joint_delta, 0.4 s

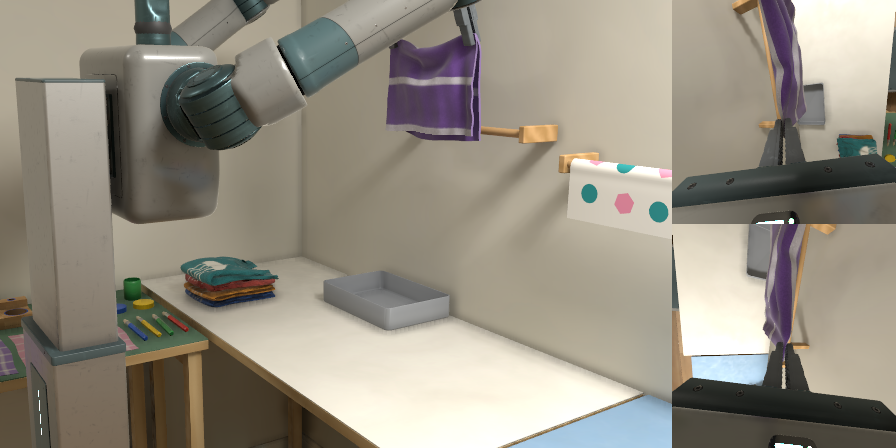R joints 122 27 -84 81 97 -102 -35, 677 -153 697, 37 0 -93, 93 0 37, 6. L joints 122 21 -84 79 97 -102 -31, 675 99 696, 37 0 -93, -93 0 -37, 5. Torso joints 819. Base. Camera -433 -1321 631, 54 82 -20, 83 -55 1

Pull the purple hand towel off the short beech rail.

R508526515575521488555499 L511524509574525493555495 B500500500
